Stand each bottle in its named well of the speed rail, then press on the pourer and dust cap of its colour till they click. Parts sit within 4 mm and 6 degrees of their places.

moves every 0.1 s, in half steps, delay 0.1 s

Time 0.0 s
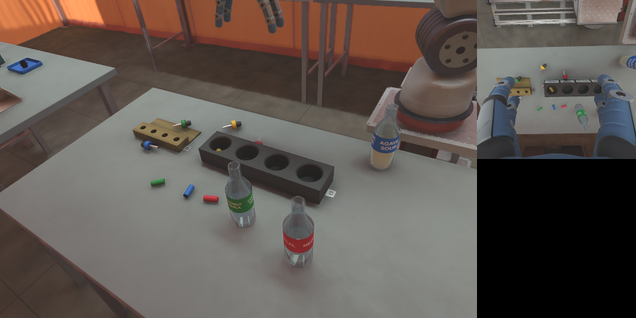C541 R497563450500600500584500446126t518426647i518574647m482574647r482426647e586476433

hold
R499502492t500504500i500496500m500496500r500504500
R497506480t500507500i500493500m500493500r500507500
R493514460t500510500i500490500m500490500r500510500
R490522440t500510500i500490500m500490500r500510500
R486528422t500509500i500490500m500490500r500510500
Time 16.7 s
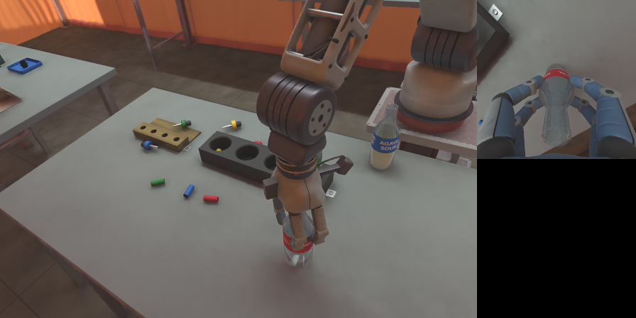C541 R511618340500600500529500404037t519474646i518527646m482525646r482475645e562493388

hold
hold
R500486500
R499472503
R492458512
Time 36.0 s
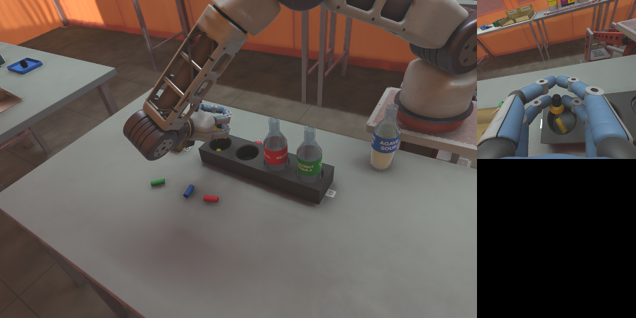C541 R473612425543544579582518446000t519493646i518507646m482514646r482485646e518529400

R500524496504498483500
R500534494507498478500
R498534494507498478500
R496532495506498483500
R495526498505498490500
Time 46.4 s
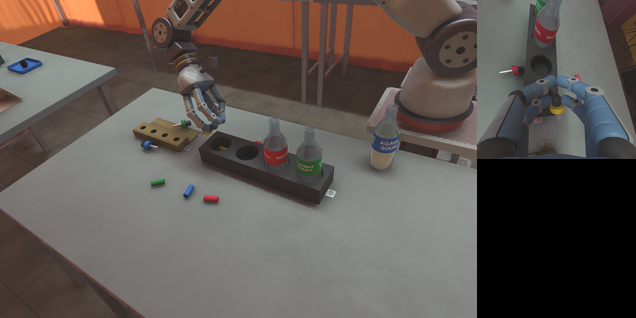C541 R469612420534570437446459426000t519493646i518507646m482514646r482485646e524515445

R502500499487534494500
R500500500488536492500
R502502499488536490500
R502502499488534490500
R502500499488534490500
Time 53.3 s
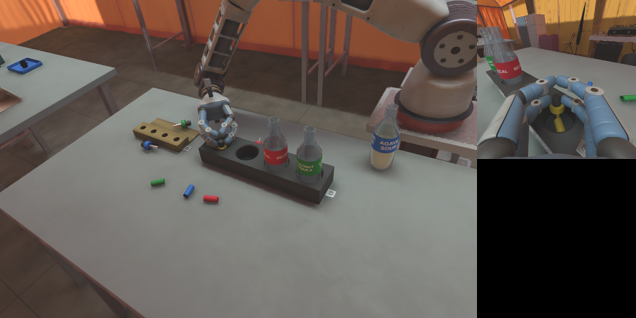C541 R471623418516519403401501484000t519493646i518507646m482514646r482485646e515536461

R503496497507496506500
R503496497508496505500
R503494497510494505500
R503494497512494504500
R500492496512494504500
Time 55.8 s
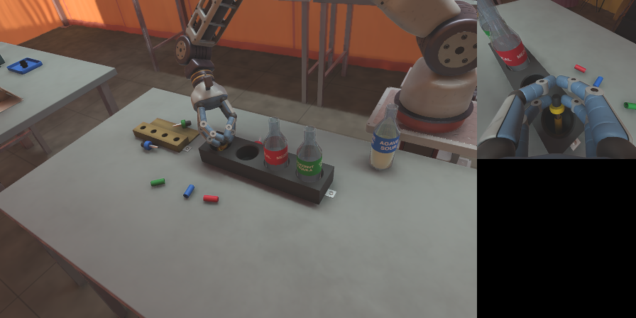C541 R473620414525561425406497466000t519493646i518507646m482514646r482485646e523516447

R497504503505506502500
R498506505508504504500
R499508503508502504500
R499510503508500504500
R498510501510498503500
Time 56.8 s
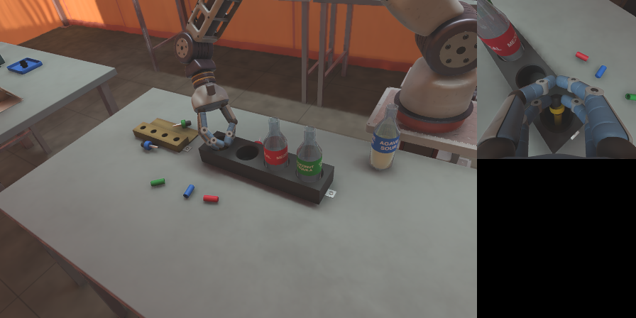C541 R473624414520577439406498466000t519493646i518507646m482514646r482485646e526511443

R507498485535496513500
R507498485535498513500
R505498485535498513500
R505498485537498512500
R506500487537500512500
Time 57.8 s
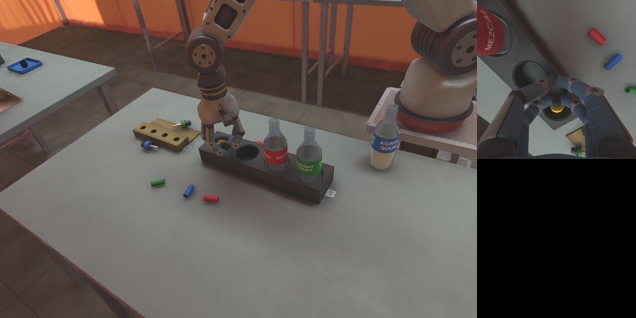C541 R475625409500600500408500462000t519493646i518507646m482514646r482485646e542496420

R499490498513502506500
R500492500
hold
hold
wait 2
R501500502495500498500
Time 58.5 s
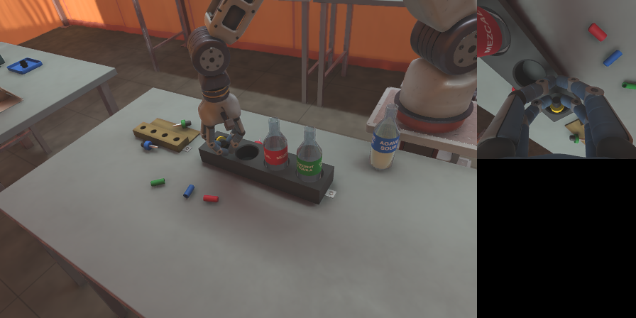C541 R475623409497600505407500463000t519493646i518507646m482514646r482485646e543495418

R500498506488500496500
R497494510482500496500
R495492508480500497500
R496492508479500495500
R496492508481500494500
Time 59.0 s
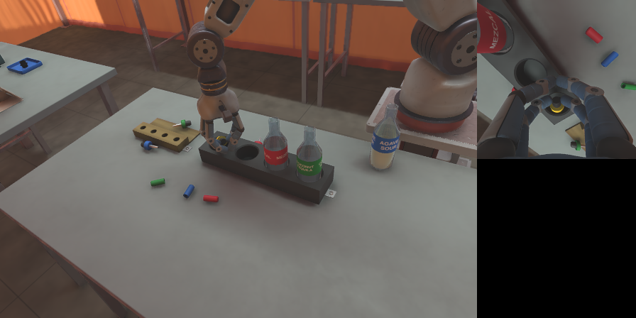C541 R475622410500600494407498463000t519493646i518507646m482514646r482485646e543495422

R497492510483502494500
R496494508483502494500
R496494508485500495500
R496494506488500496500
hold
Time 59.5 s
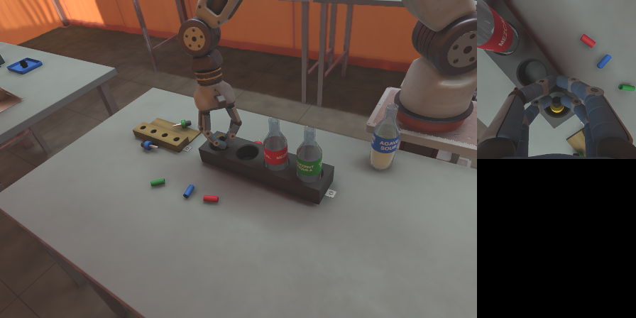C541 R474620412506597478407497464000t519493646i518507646m482514646r482485646e541497428

R500500500497500499500
hold
hold
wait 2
R501500502
R501502502
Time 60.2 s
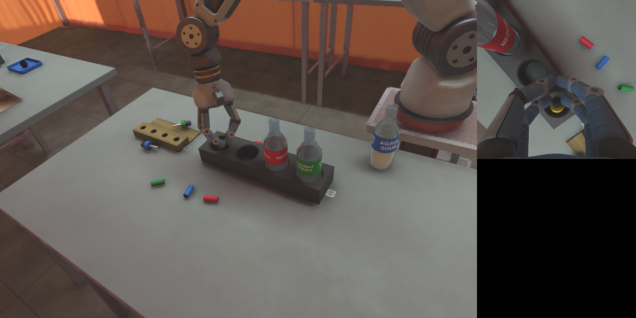C541 R474620412507597475407497464000t519493646i518507646m482514646r482485646e540497429

hold
hold
hold
hold
hold
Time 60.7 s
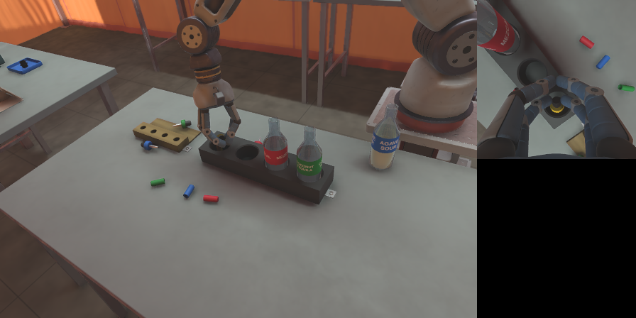C541 R474620412507597475407497464000t519493646i518507646m482514646r482485646e540497429

hold
hold
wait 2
R501496502497502499500
R500492504493504498500
R496490508486506497500
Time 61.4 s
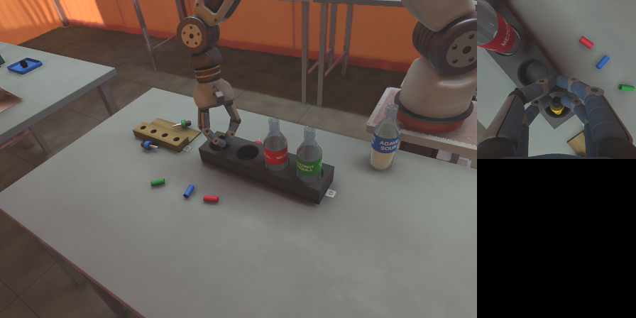C541 R474619413507596473406497465000t519493646i518507646m482514646r482485646e540497429

R495490510482506496500
R494490513476504494500
R493490515476502492500
R491492516475500490500
R493492515475500490500
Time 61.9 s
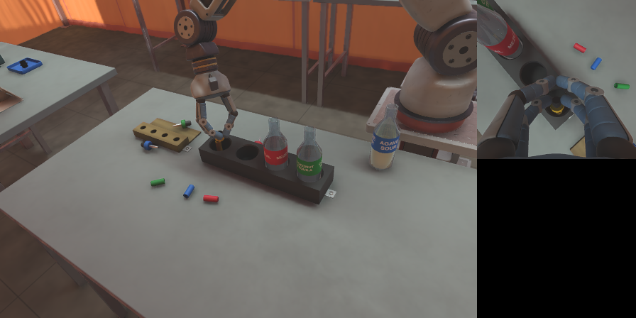C541 R472616416512588454405496469000t519493646i518507646m482514646r482485646e536500437

R494492517475502490500
R494492517475502490500
R491494516475502490500
R493494515477502489500
R493496515477502489500
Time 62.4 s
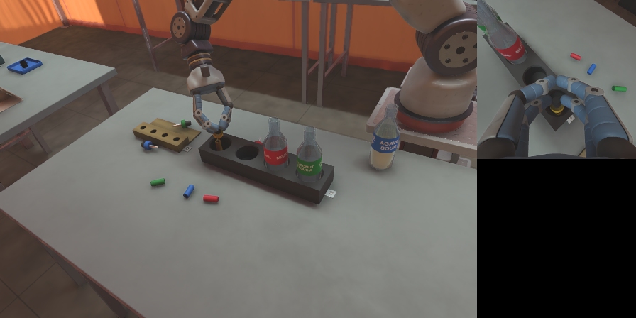C541 R471614419518575437404498471000t519493646i518507646m482514646r482485646e531506444

R495496515478500491500
R496500512483500494500
R496502508490500495500
R497502503495500498500
hold
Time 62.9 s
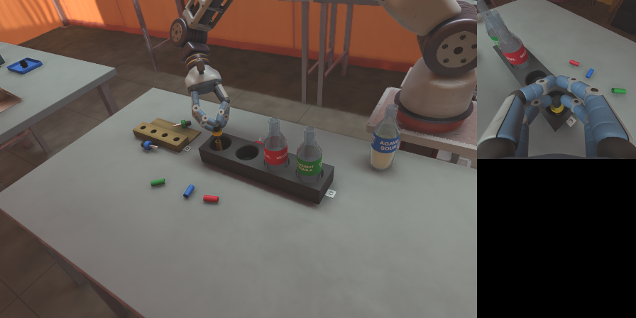C541 R470613422522564426404500471000t519493646i518507646m482514646r482485646e526513450

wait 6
R498502501500502500500
R498504501
R498506501
R500508500
R500508500
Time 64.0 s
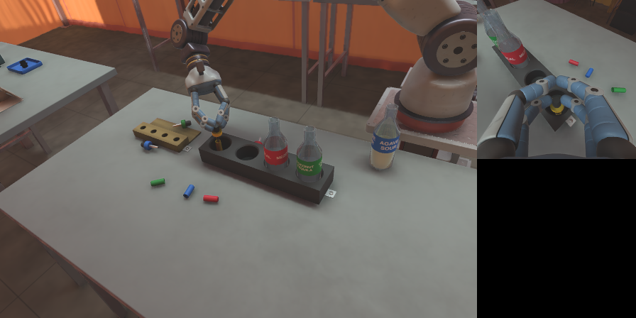C541 R469614422522563426404500472000t519493646i518507646m482514646r482485646e526514451

R500508500
R500508500
R501508497
R502506495501500502500
R502506493503500503500
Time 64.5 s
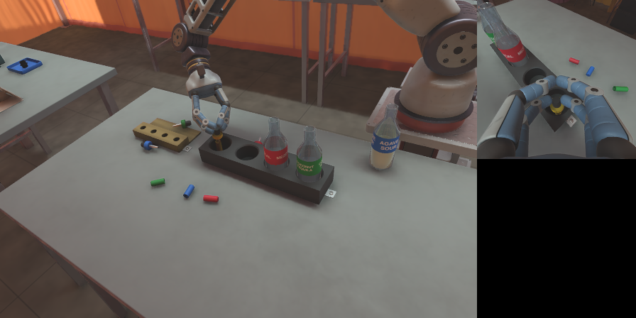C541 R470616422522563426404500472000t519493646i518507646m482514646r482485646e525515450

R504504492505502502500
R504504492508502504500
R504504492508502505500
R505504490508502505500
R503504490510504505500
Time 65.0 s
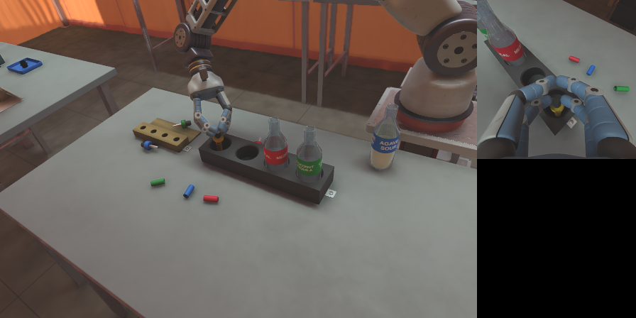C541 R470618420518568429404498474000t519493646i518507646m482514646r482485646e527512448

R504504492510504505500
R505504492510504505500
R505504492511502507500
R503504490511502507500
R503504490510502505500
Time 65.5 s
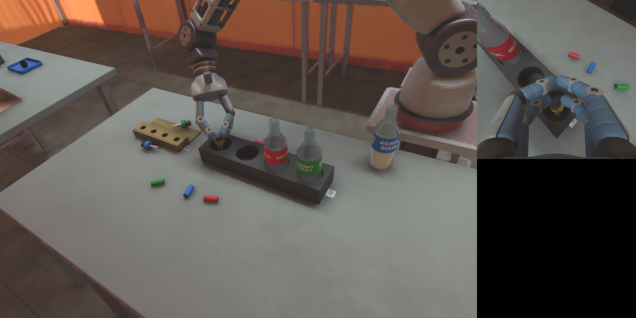C541 R471619418513575435403496476000t519493646i518507646m482514646r482485646e530508445

R505504492510502505500
R505506492511502507500
R504506492511502507500
R504504492511502507500
R504506492511502507500
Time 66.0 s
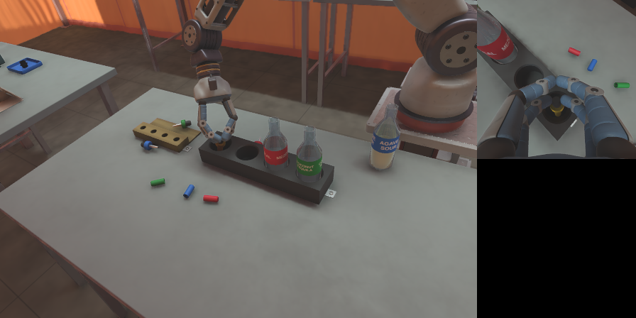C541 R472621415507582443403493477000t519493646i518507646m482514646r482485646e534503441

R504506492511502507500
R502506493511504507500
R502508493510504505500
R502508493512504504500
R500508494512506504500
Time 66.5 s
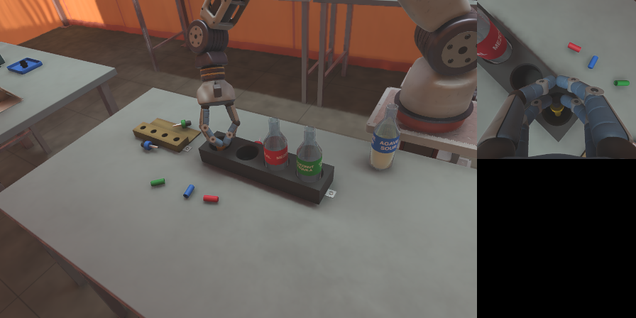C541 R473623414501587451403490479000t519493646i518507646m482514646r482485646e537500437

R500506494511510502500
R496506495507514497500
R493502498506516493500
R491500499504520492500
R491500499503520490500
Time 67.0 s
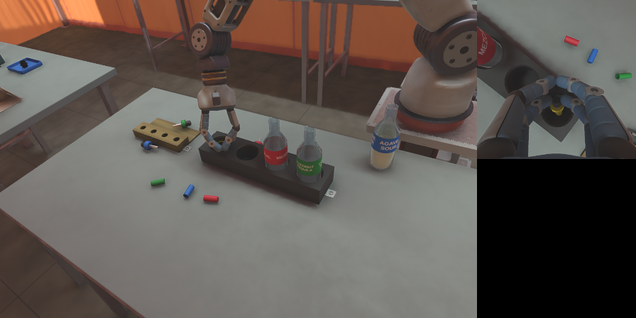C541 R472624413497591458401492488000t519493646i518507646m482514646r482485646e538499434

R491500499503520490500
R490500502501518491500
R493500503501516491500
R494500502502512493500
R496498500500506496500
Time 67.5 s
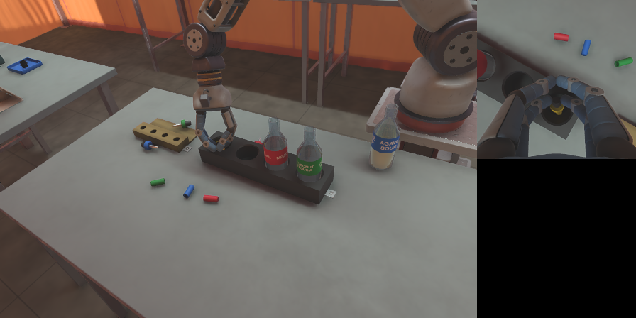C541 R469624413498592461400501507000t519493646i518507646m482514646r482485646e537500434

R498498501
hold
hold
hold
hold
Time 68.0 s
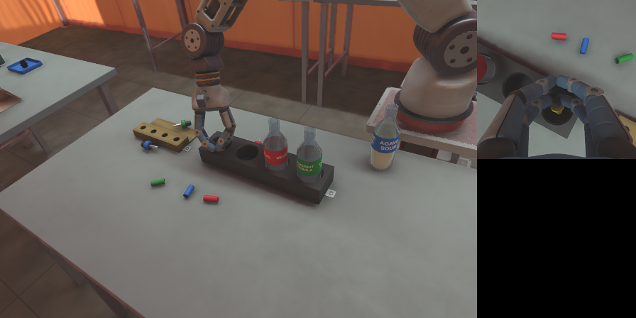C541 R469624413499592461400502508000t519493646i518507646m482514646r482485646e536500434

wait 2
R501500502
R501500502503502501500
R502502499509502501500
R502502495516500498500
R500502487525500497500
R497502482533500498500
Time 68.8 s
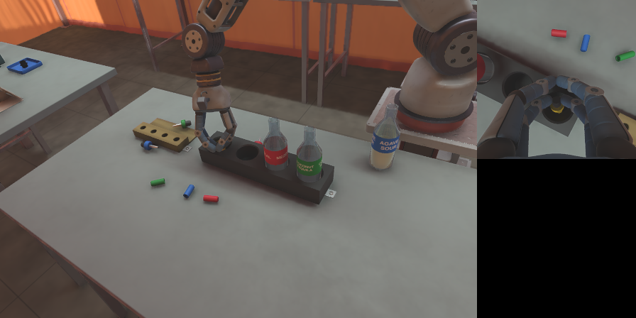C541 R469624413499594466400502509000t519493646i518507646m482514646r482485646e537500432

R497502480537500497500
R499502481537500497500
R499504481535500497500
R498504484535500497500
R499504485537500497500
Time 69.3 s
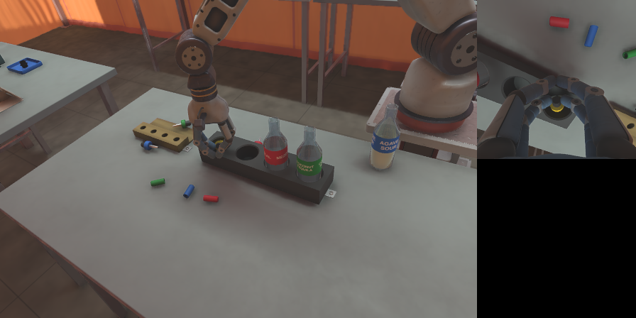C541 R469625409501600501400501510000t519493646i518507646m482514646r482485646e537500418

R500504487538500499500
R500508487538500499500
R498510490537500497500r500504499
R499512492537500497500
R499512496537500497500
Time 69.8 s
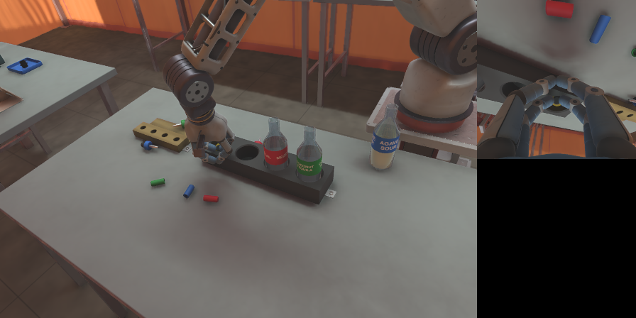C541 R469627407503595531400500510000t519493646i518507646m482510645r482488645e534505408

R501510497537500497500t500499501i500501501m500502501r500498501
R499504498536500499500t500503501i500497501m500498502r500501502
R499496498532500499500i500497501
R499490498525500499500m500496501r500504501
R500490500m500495499r500505499
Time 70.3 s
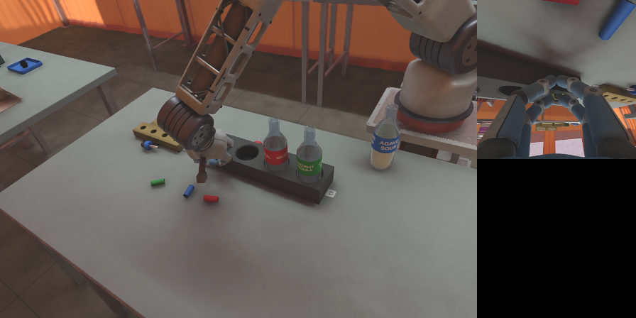C541 R468628407505580560401498510000t519494647i518507647m482509647r482489647e530514397

R500496500m500498499r500504499
R500500500502500499500t500506497i500491496m500494497r500505497
Rr500505498
R500500500m500495498r500504498
Ri500492497
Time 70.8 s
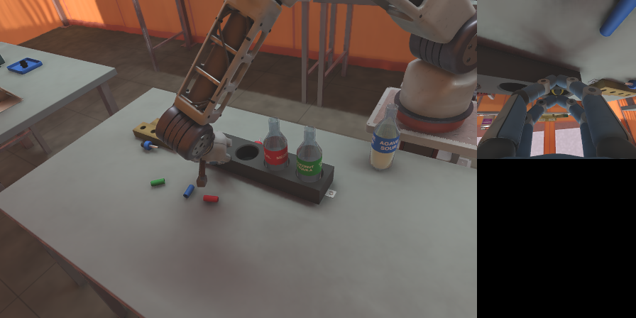C541 R468626407505576565400498510000t519495647i518506647m482506646r482493646e529516395

Rt500505498i500493497
Rt500504498
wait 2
R501492502496500500500t500503498i500495497m500497499r500502499
R501486502494500500500t500496499i500502499m500503500r500497500
R500482504488500502500t500490499i500510499m500509500r500492500
R500484506480502503500t500488500i500512500m500511501r500491501
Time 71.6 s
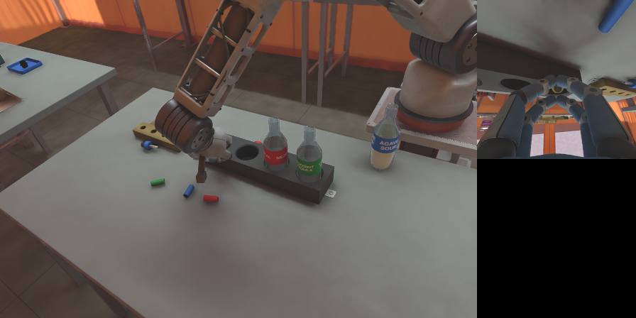C541 R468625407505578562400498510000t519492646i518507647m482507646r482491646e530514396

R502486512471502502500m500509501
R502492510465502504500t500496500
R500496513463502505500i500502500m500502500r500498500
R500498513463502505500t500501500
R500498513463504505500i500499500
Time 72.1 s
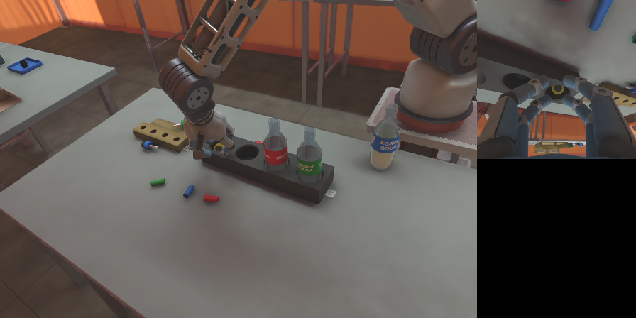C541 R469623409502593538401498512020t519482646i518518647m482517647r482483647e535505406

R502498510463504505500
R500498511463502505500
R500498513463502505500
R501498515462502506500
R500498513463502505500
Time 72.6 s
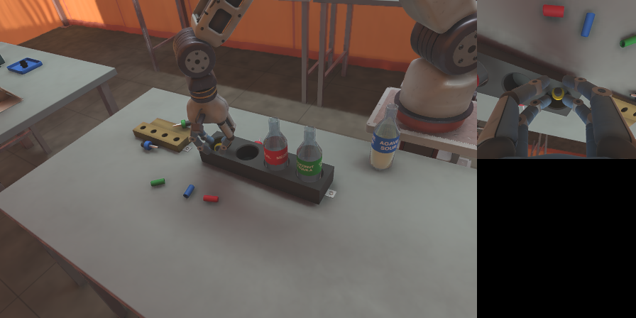C541 R469622411498600505401498515019t519483646i518517647m482517647r482483647e539498418

R500498513463504505500
R502500512463504505500
R500500513463502505500
R500500511463502505500
R500500511465502504500
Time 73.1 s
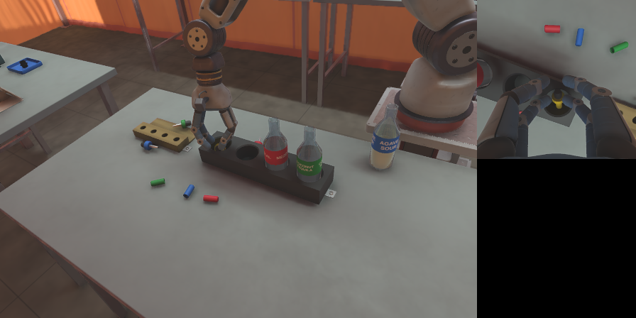C541 R469622414494596472402499518019t519483646i518517647m482517647r482483647e541497429

R500500511470502505500
R498500507478502504500
R498500505484502504500
hold
hold
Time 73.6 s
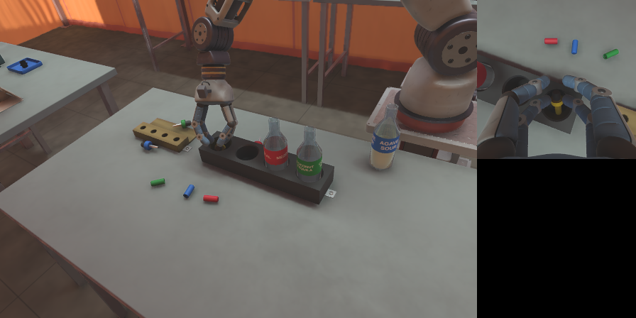C541 R468622415489587452402499520019t519483646i518517647m482517647r482483647e539498437

hold
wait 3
R499504498498494501500
R501510497496490500500
R501516497496490500500
R501516497496492500500
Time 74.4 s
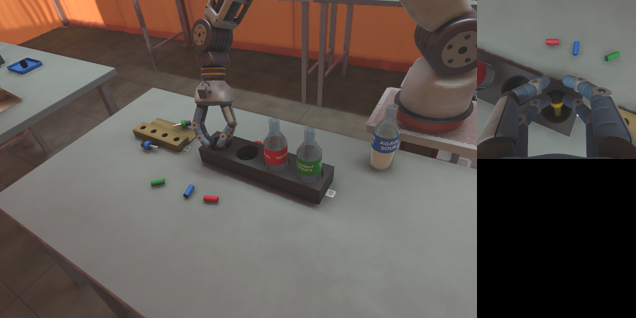C541 R468623415491587451401500517019t519483646i518517647m482517647r482483647e538500438

R499512498496494501500
R499510498
R499508498500500500500
R499506498
hold
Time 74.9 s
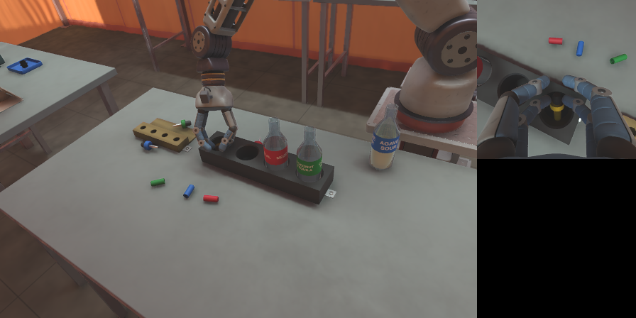C541 R469626414493585448401500513019t519483646i518517647m482516646r482483647e535502439

R500502500t500501500i500498500m500499500r500502500
Rt500505500i500495500m500496500r500505500
Ri500495500
Rt500505500i500495500m500496500r500505500
Rt500505500i500495500m500501500r500500499
Rt500504500i500495500r500500499
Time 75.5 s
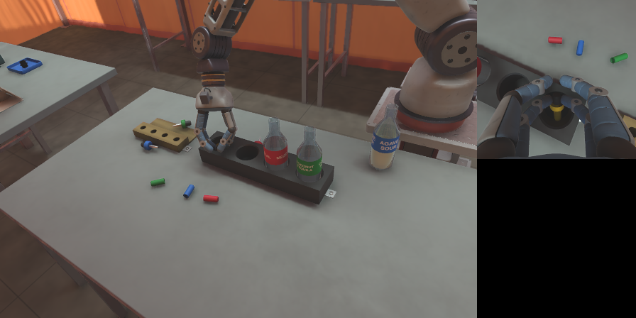C541 R469626414493585448401500513008t519488646i518512647m482514647r482486647e535502439

Rt500505500i500494500
Rt500505500i500494500
Rt500503500i500498499
Rt500502498i500495497m500495498r500506498
Rr500505498
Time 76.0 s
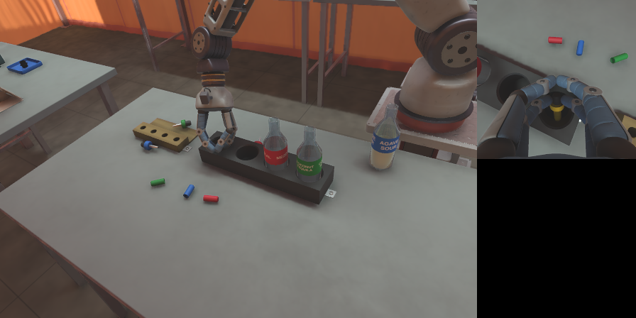C541 R469626414493585448401500513000t519493647i518507647m482515646r482485646e535502439

Rm500495499
hold
Rm500496499
Rr500504499
hold
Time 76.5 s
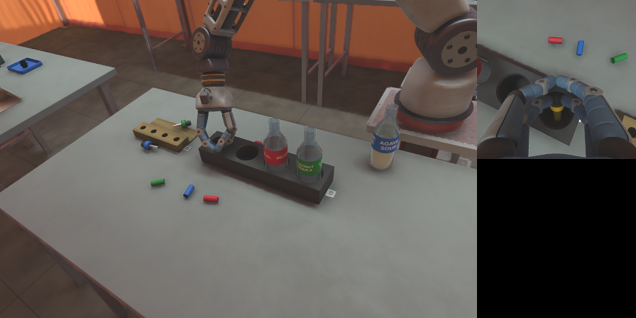C541 R469626414493585448401500513000t519493646i518506646m482514646r482486646e535502439

R501498502496500501500
R501498502492500501500
R501496504487498500500
R502494506484498502500
R501492508480500503500
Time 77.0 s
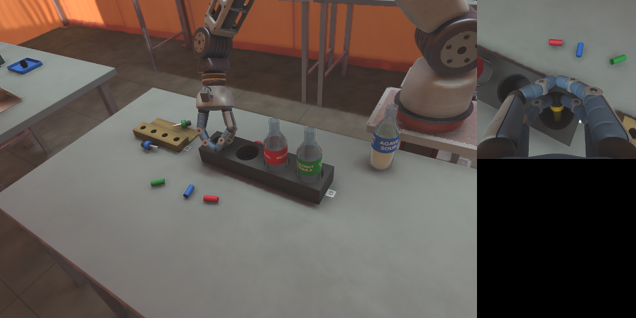C541 R469626414493583444401500512000t519493646i518506646m482514646r482486646e534503441

R502494506477500502500
R502494506473500502500
R502494506471500502500
R502496506470500505500
R501496504470500505500
